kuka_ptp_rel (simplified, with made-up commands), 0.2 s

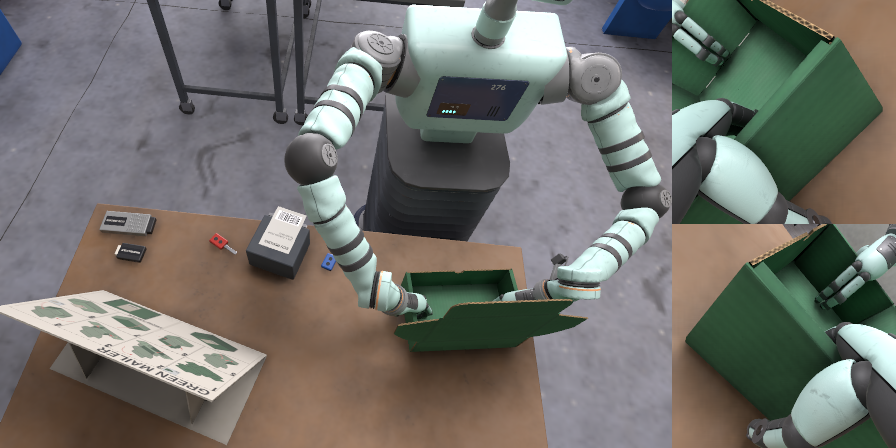R joints 97 45 -125 86 -18 33 72, 477 -113 22, 0 1 -100, -8 100 1, 37, tips 13 15 104, 17 64 105, 3 64 105. L joints 47 43 -46 95 99 -83 -15, 460 127 20, -1 15 -99, -7 99 15, 65, tips 13 0 105, 17 -78 105, 4 -78 105. Torso joints 252. Base. Camera 849 -314 1023, -52 2 -86, -3 100 4

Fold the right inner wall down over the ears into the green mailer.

R: PTP_REL {A1 0.28, A2 0.78, A3 -0.14, A4 0.32, A5 -0.19, A6 0.53, A7 -0.36}
R: GRIP(35.5)
L: GRIP(63.9)
